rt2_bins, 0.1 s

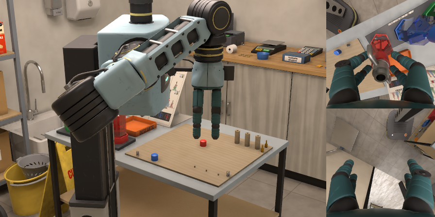R 240 -340 487, 0 0 -100, 0 100 0, 112, tips 19 -66 131, 19 66 131, -19 66 131, -19 -66 131. L -176 618 212, 0 0 -100, -58 82 0, 42, tips 18 29 131, 19 -29 131, -19 -29 131, -19 30 131. Base. Camera 257 -1265 839, -11 94 -33, 99 11 -1

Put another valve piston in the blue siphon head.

0 128 128 128 128 128 128 0 128 128 128 128 128 128 128 128 128 128 128 128 128 127 131 128 128 128 157 128 128 128 128 128 128 128 128 128 128 128 128 128 128 128
